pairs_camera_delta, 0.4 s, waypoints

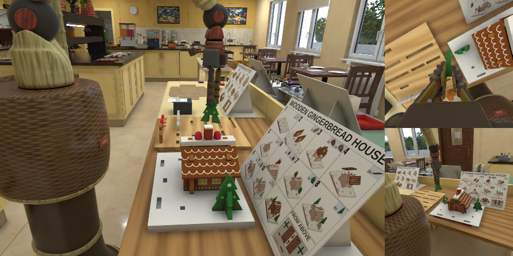R 72 -106 910, -1 93 36, -36 33 -87, 11. Base. Camera 445, 1 -94 -35

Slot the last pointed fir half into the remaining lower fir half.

position x=+0 y=+6 z=-46 rotation rx=-0.1 ry=-15.3 rz=-6.2 grip=-11 | base forward=+0 left=+0 turn_left=+0.0
